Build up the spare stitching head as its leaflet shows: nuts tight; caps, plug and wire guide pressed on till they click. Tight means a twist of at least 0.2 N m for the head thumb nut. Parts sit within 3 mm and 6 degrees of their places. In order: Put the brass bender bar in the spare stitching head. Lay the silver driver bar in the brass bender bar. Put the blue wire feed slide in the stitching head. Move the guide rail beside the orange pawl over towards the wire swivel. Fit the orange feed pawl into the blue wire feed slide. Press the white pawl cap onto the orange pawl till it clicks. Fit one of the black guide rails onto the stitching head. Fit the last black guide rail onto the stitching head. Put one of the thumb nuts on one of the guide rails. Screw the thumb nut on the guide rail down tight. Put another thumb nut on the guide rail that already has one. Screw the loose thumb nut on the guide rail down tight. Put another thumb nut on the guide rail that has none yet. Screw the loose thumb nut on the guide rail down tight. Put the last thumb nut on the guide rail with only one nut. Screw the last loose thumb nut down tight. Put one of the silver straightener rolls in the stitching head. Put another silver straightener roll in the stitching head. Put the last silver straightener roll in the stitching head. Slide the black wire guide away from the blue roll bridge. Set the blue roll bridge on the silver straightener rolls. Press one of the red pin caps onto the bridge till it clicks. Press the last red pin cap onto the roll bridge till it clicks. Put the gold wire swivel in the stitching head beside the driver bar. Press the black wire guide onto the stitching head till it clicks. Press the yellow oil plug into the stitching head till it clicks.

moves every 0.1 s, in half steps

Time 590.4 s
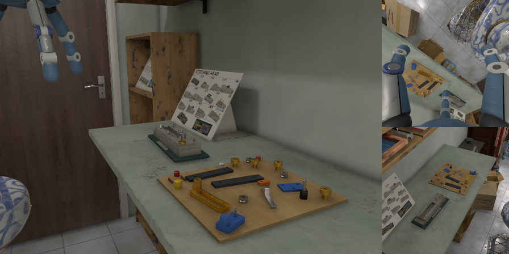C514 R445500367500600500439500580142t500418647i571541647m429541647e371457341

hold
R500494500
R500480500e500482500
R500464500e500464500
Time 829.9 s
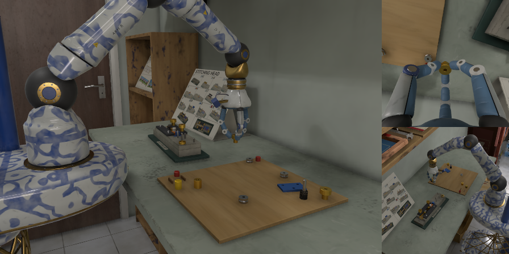C514 R536561491500600501478499598020t500482646i515509646m485509646e478457451

R422476573500422503500
R422476573498418501500
R420476574500416500500
R420476574500418500500
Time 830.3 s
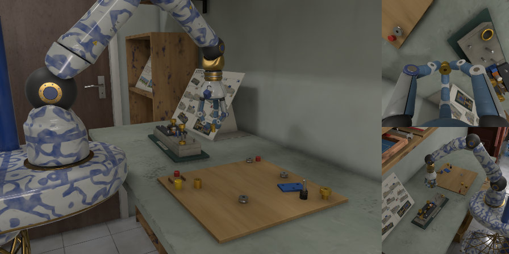C514 R519555507500600501426499567020t500482646i515509646m484509646e472452453

R420476574500418500500
R423476574500418500500
R422476573500418500500
R422476573501420502500
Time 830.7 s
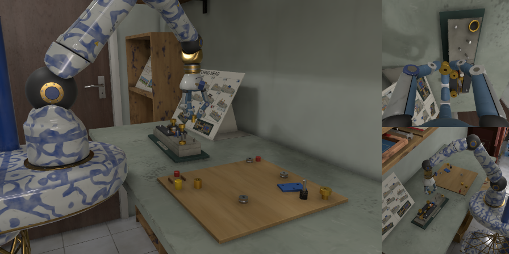C514 R502550522500600500401500512020t500482646i515509646m484509646e468450457

R420476574501422502500
R423476574500424500500
R420478574500428500500
R420484574500434500500
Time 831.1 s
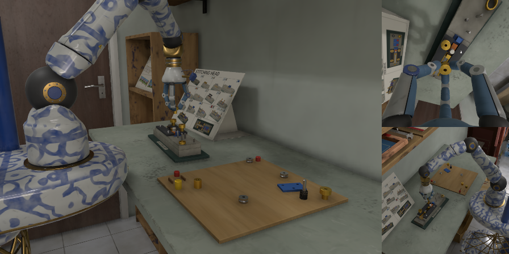C514 R485546538500600500409500458020t500482646i515509646m484509646e466452463

R423494571500440500500
R437520559500448500500
R456544542501458502500
R478548521503472500500
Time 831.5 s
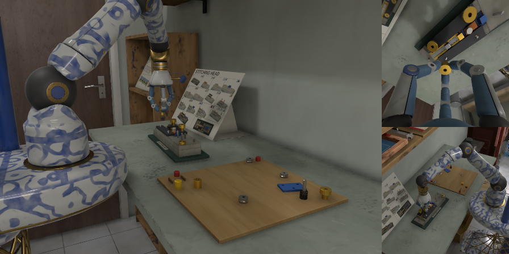C514 R473551549499600500429499429020t500482646i515509646m484509646e466458473

R492538506502484499500
R500524500
R502514499
R502506499501500502500
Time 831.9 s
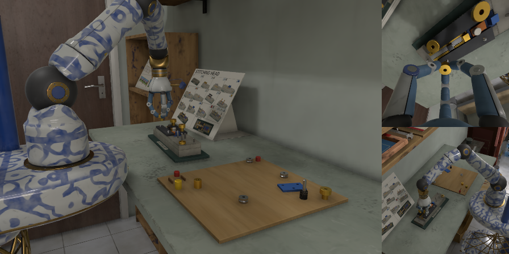C514 R473556550500600501433500426020t500482646i515509646m484509646e467460474

hold
R500500500
hold
R499500498
R498504497
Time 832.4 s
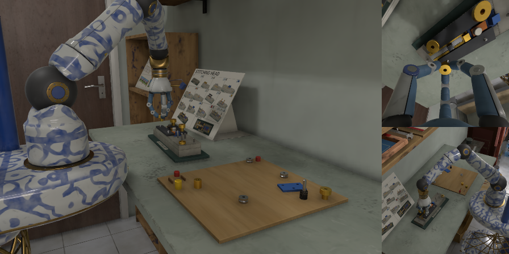C514 R473556550499600501433500426020t500482646i515509646m484509646e468460474

R495508496
R494512495
R495512496
R496510498
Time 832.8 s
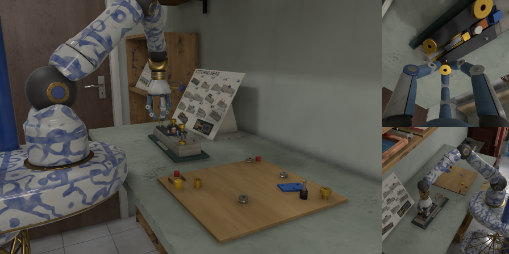C514 R472559549499600501433500426020t500482646i515509646m484509646e468461474

R499508498
R500508500
R500508500
R500506500
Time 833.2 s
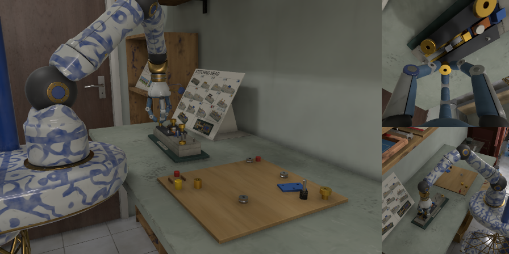C514 R472561549499600501433500426020t500482646i515509646m484509646e468461475

hold
hold
R500500500498546501500t500513494i484491491
R500500500500590503500t500514493
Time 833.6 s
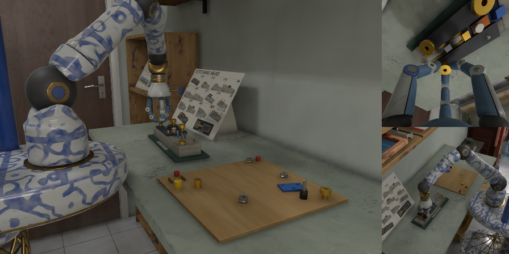C514 R472561549499600500424499435020t500482646i515509646m484509646e467461476

R500500500501608502500m517489490
R499500498500610500500i483491490
R499500498498612501500
R499500498498610501500
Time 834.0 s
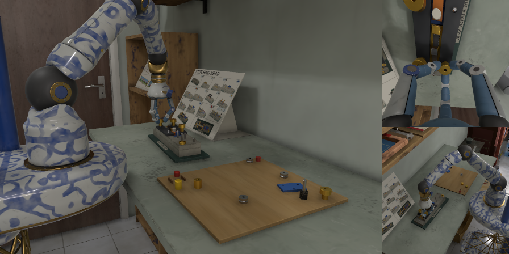C514 R472561549499600501401499510019t500482645i515508645m485509646e461458478

R499500498500610500500
R499500498500610500500
R499500498500610503500
R500500497500610503500
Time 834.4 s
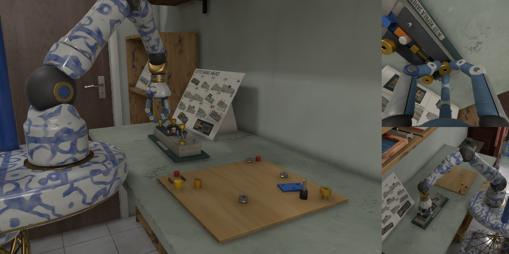C514 R472561549499600501439499579019t500482645i515508645m485509646e455456480

R499500498500610500500
R499500498500612500500t500513494m516487490
R499500498500610503500
R499500498500610503500
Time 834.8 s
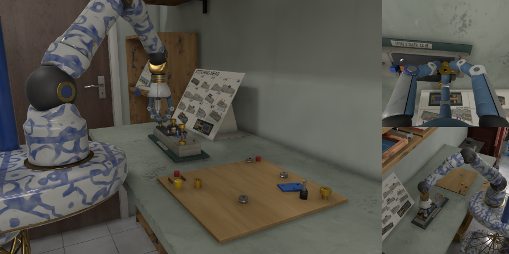C514 R472561549499600501516499599019t500482645i515509645m484509646e450455482

R499500498498610501500
R498500497498610501500
R498500497498610501500
R498500497498610501500
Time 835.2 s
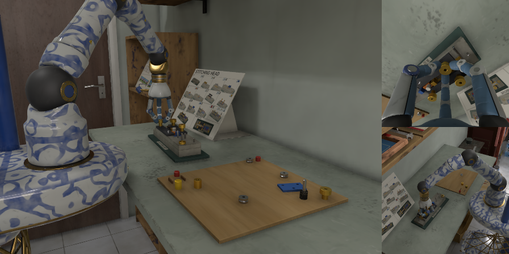C514 R472561549499600500583501556019t500482645i515509645m485509646e444455485

R498500497500610500500
R498500497500610500500
R498500497498612501500
R498500497498610501500
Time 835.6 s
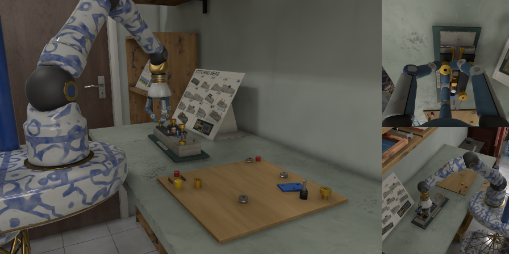C514 R472561549499600500598501478019t500482645i516509646m485509646e439455487

R496500498498610501500
R498500497498610501500
R498500497498610501500
R496500498498602501500i481492490
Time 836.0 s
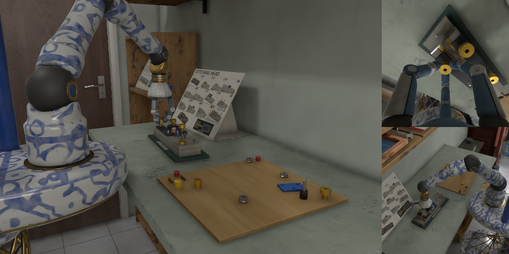C514 R472561549499600500551501414019t500482646i516508645m485509646e433456489

R496500498500566500500
R499500498500524500500
hold
hold
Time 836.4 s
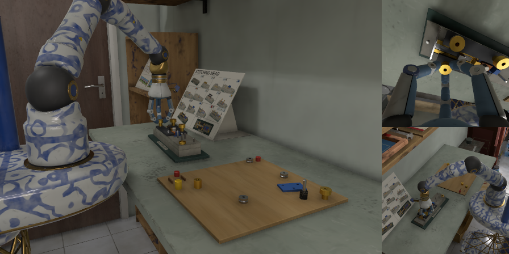C514 R472561549499600501524501403019t500482646i516508645m485509646e431457490

R499500498500496500500t500511495i486494493m511491493
R499500498500494500500t500504498i495498498m504497498
R500498500500488500500t500499500i501500500m499500500
R500498500500478500500t500499500i501501500m499501500
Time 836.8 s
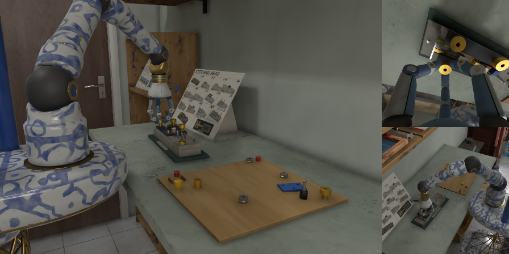C514 R472561549499600501529501404022t500481646i517509646m484509646e432457490

R499500498500444500500t500498500i502501500m499501500
R499500498500410500500t500498500m499501500
R500500500502392499500t500497500i503500500m498502500
R501498502502390499500t500498500m498501500
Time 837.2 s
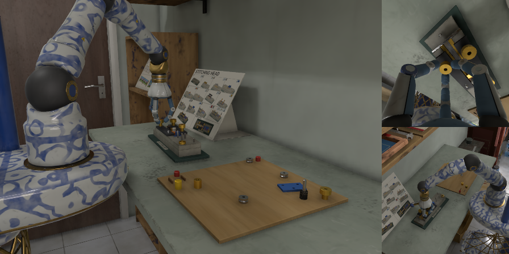C514 R472561549499600501576501435026t500478646i519510646m482510646e436456488

R500498500502388499500
R502500499502388499500i501501500m497501500
R502500499502390499500t500499500
R500498500500390500500i501502500
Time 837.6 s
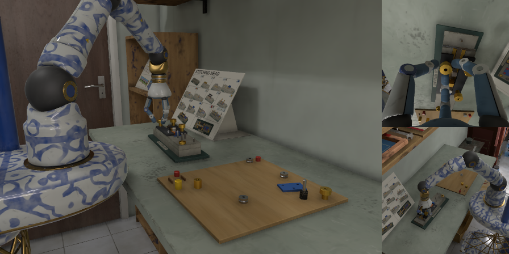C514 R472561549499600501599501511030t500477646i521511646m480511646e441455486

R500498500500390500500m499501500
R500500500502390499500t500499500m499501500
R500500500502388499500
R500500500500388500500
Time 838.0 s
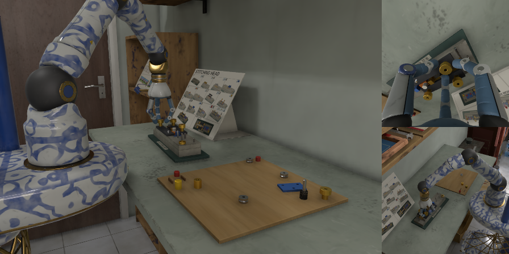C514 R472561549499600501559500580033t500475646i521512646m479512646e447455483

R500500500500390500500
R500500500502390499500
R499500498500390497500
R500500500499388498500
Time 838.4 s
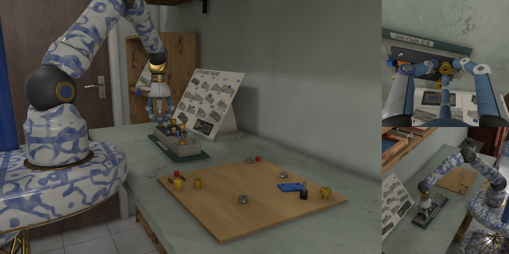C514 R472561549499600501482499598034t500475646i521512646m478513646e453455481

R500500500500388500500
R500500500500390500500
R500500497502390499500
R500500500502390499500
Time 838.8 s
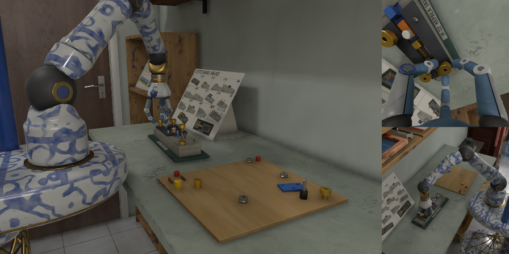C514 R472561549499600501416499554034t500475646i521513646m478513646e459457478

R500500500499390498500
R500500500499390498500
R500500500500390500500
R500500500500388500500
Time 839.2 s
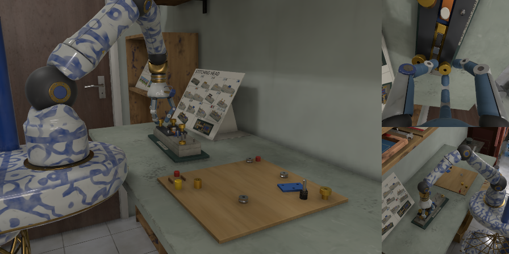C514 R471561549499600500403499475034t500475646i521513646m478513646e465460476

R500498500502388499500
R499500498502390499500t500502500i499499500m502499500
R500500500500390500500t500504500i497498500m504498500
R500500500499396498500
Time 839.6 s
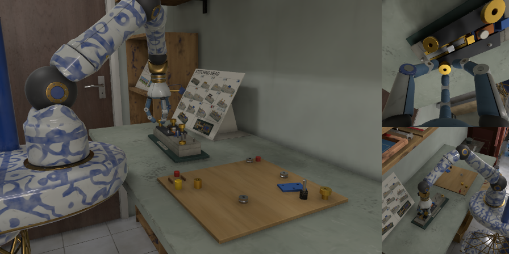C514 R471561549498600500452500412031t500477646i521512646m480512646e471463474

R500500500502434499500t500504500i497498500m504498500
R499500498500484500500t500504500i496498500m504498500
R502500499500544500500m504498500
R500500500500588500500t500499500i496498500m504497500
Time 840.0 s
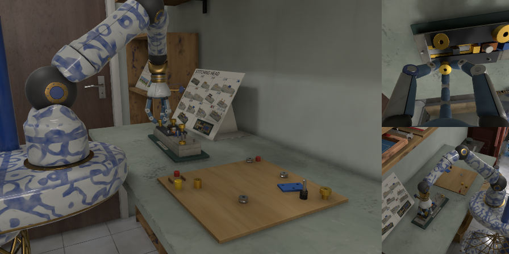C514 R472561549499600500466500406023t500480647i517510646m484510647e472464474

R499500498501608502500t500501500i499500500m501499500
R500498500501614502500t500507497i493496496m507494495
R500498500498614501500t500514494i486493492m514491491
R500498500498614501500t500517492i482490489m518488488
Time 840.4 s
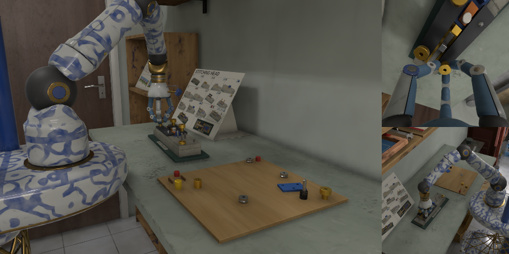C514 R471561549499600500408499460021t500481646i516509646m485510646e466460476

R502498499500612500500m517488489
R502498499500612500500t500515493i484491491
R499498498501612502500i484490491
R500498497501614502500
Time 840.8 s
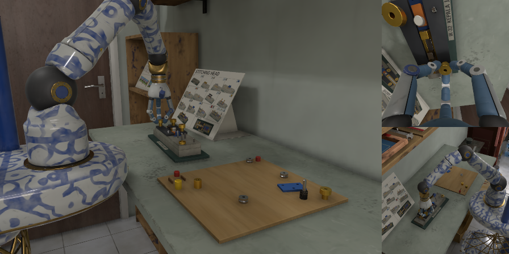C514 R472562549499600501409499541019t500482646i515509645m485510646e460457478

R500498497498614501500
R502498499498612501500
R500498497498612501500
R500498497501612502500
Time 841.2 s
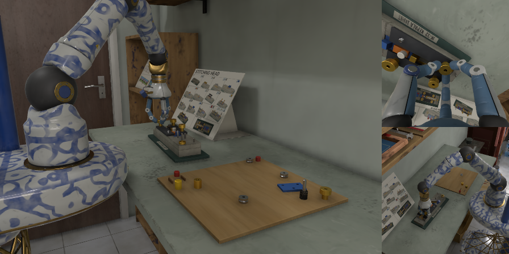C514 R472562549499600500469499595019t500482646i515509646m485510646e454456481

R499498498501612502500
R499498498498612501500
R499498498498614501500
R500498497498612501500m516486489
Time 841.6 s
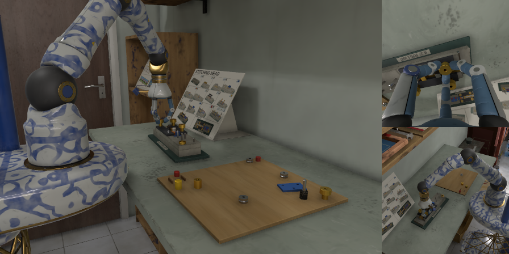C514 R472562549499600500549500587019t500482646i515509646m485510646e448455483

R499498498500612500500
R499498498500614500500
R499498498498614501500
R499498498500612503500
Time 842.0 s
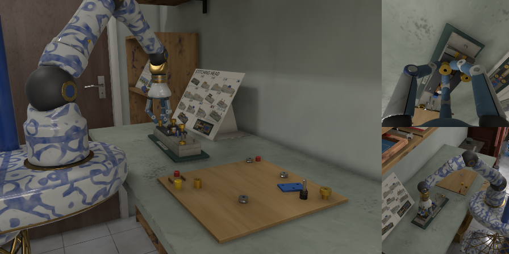C514 R472562549499600500598501522019t500482646i516509646m485509646e442455486

R499498498498612501500
R499498498498612501500
R499498498500612500500
R499498498500612500500e465504516
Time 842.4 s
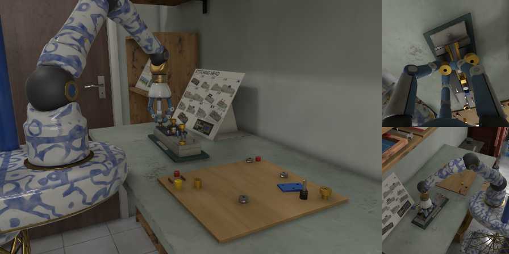C514 R472562549498600501582502443019t500482646i515509646m485509646e437456488

R499500498498612501500
R499500498498604501500
R499498498498566501500
hold
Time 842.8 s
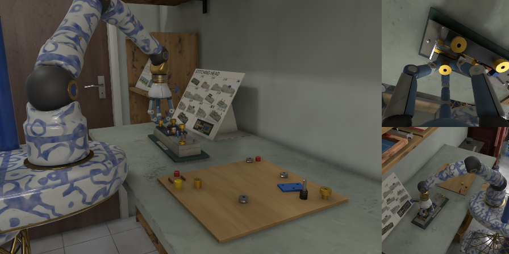C514 R472562549498600501526501404019t500482646i516509646m485509646e431457491

R499498498499504498500
Rt500512494i486492492m513489492
R500498500500500500500t500511495i488493494m511490494
Rt500513494i486492492m513489492
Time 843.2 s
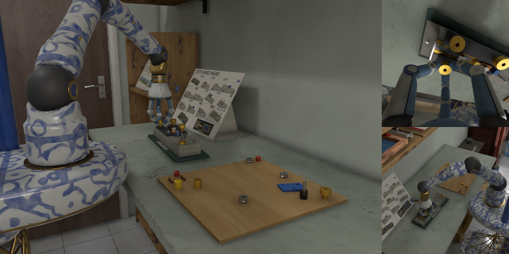C514 R472562549499600501524501403020t500481646i515509646m485509646e431457491

Rt500510495i489493494m511491494
R499498498500496500500t500503499i496497498m504497498
R499498498500494500500t500499500i501500500m500500499
R499498498500490500500t500499500m499501500
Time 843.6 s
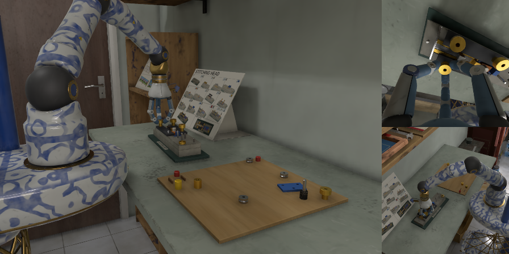C514 R472561549499600501527501404022t500480647i516509646m484509646e431457491

R500498500500480500500t500498500i502501500m499501500
R500498500500444500500t500498500i502501500m498501500
R500498500502408499500t500496500i503502500m497502500
R500498500502392499500t500498500
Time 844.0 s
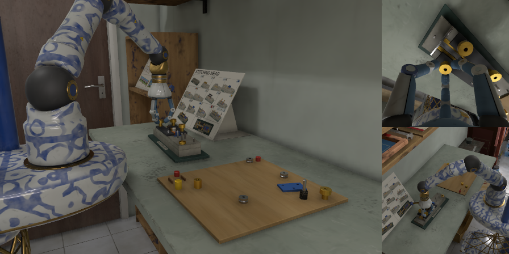C514 R472561549499600500561501421027t500477647i519511646m482510646e434456489

R500498500502390499500i502501500m497502500
R500500500502390499500t500499500
R500500500502388499500i501501500m498501500
R500498500500388500500
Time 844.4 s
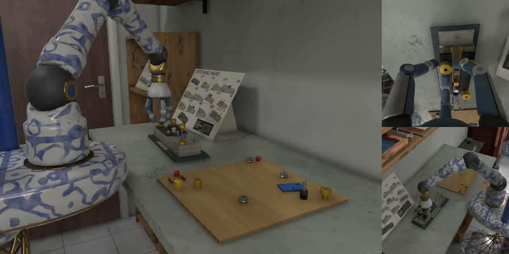C514 R472561549499600501600501491032t500475647i520512646m480512646e439455487

R500498500500390500500
R502500499500390500500i501500500
R502500499502390499500
R500500500502390499500
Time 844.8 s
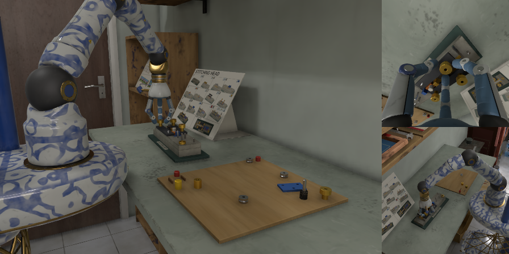C514 R472561549499600501575501567033t500475647i521512646m479513646e445455484

R500498500500390500500
R500498500500388500500
R500500500502388499500
R499500498502390499500
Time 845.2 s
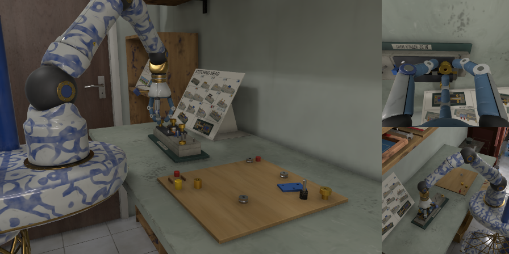C514 R472561549499600501502499600033t500475647i522512646m479513646e451455482

R499500498499390498500
R500500500499390498500
R500500500500388500500
R500500500500388500500
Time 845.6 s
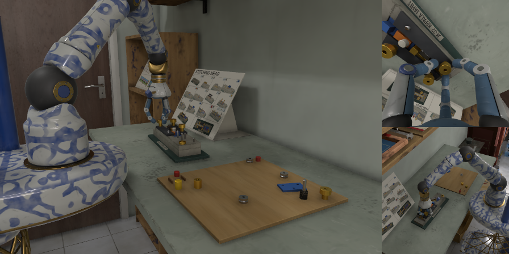C514 R472561549499600500428499570033t500475647i522512646m479513646e457456479

R500500500502390499500
R500500500502390499500
R500500500499390498500
R500500500499390498500
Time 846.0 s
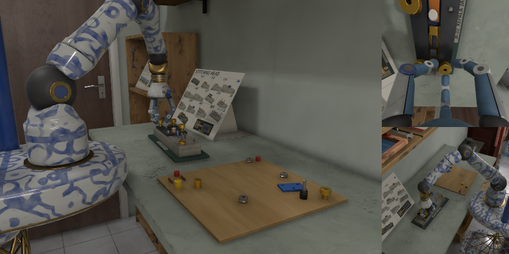C514 R472561549499600500400499495033t500475647i522512646m479513646e463459477

R499500498500390500500
R500498500502388499500
R500500500502388499500t500503500i498499500m501499500
R500500500500390500500t500505500i496498500m503498500
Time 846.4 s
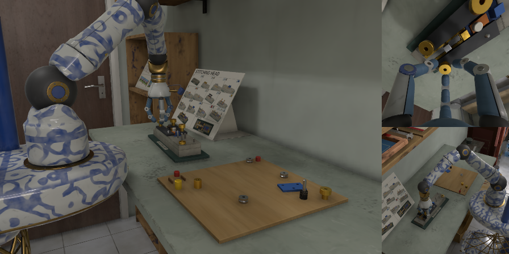C514 R472561549499600501436500423033t500476647i521512646m479512646e469462475

R500500500500398500500t500505500
R500500500500436500500t500505500i496498500m503498500
R499500498500484500500t500505500i496498500m503498500
R499500498500542500500t500501500m503498501
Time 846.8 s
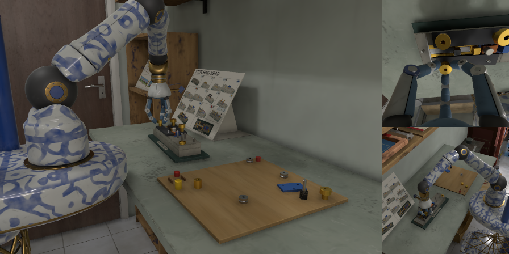C514 R472561549498600500478500403024t500481647i517510646m482510646e473464474

R499500498500588500500i500500501m503498500
R500500500500610500500t500500499m501499500
R502500499500614500500t500509497i492496497m506496497
R502500499501612502500t500515494i484491492m512492493
